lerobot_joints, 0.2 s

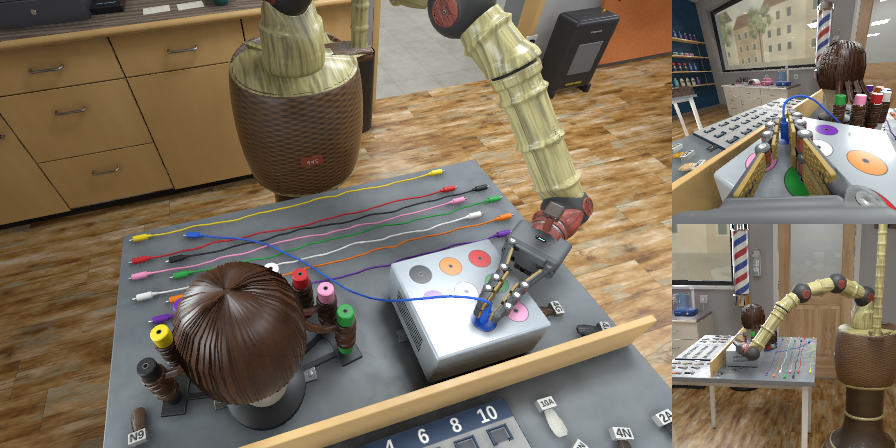R joints -35 66 23 52 -88 89 -39, 778 184 127, 55 -83 -3, -84 -55 0, 12. Torso joints 236. Base. Camera 1037 -115 674, -66 14 -74, 23 97 -2
{"j1.pos": -34.9, "j2.pos": 66.3, "j3.pos": 23.1, "j4.pos": 51.7, "j5.pos": -87.6, "j6.pos": 89.4, "j7.pos": -38.5, "grip.pos": 9, "t1.pos": 236.4, "forward.pos": 0.0, "left.pos": 0.0, "turn_left.pos": 0.0}

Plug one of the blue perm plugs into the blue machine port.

{"j1.pos": -34.9, "j2.pos": 66.0, "j3.pos": 23.2, "j4.pos": 52.0, "j5.pos": -87.6, "j6.pos": 89.1, "j7.pos": -38.1, "grip.pos": 17, "t1.pos": 236.5, "forward.pos": -0.1, "left.pos": 0.0, "turn_left.pos": 0.0}
